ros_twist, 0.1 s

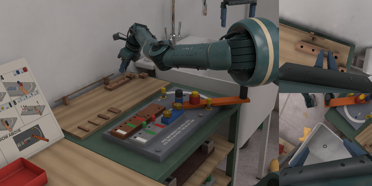R 481 2 264, 0 0 -100, 0 100 0, 110. L 695 435 52, 35 31 -88, 68 -73 1, 12. Base. Camera -681 700 581, 88 -21 -42, -26 -97 -5

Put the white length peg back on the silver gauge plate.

right_twist: {linear: {x: 0.000, y: 0.000, z: 0.000}, angular: {x: 0.00, y: 0.00, z: 0.00}}
right_gripper: {position: 0.110}
left_twist: {linear: {x: -0.066, y: 0.013, z: 0.046}, angular: {x: -0.13, y: -0.02, z: 0.31}}
left_gripper: {position: 0.000}
cmd_vel: {linear: {x: 0.000, y: 0.000}, angular: {z: 0.00}}
